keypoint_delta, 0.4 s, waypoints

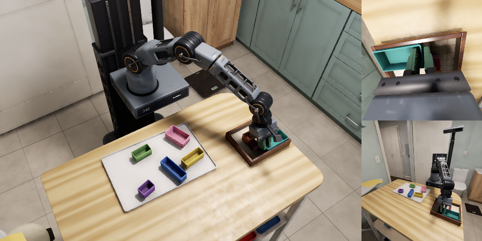R 334 1016 728, 21 94 -27, -85 4 -52, 13. Base. Camera 1930, 0 77 64, 100 0 0

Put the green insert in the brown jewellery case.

R474458496500501502491501501 B500500500
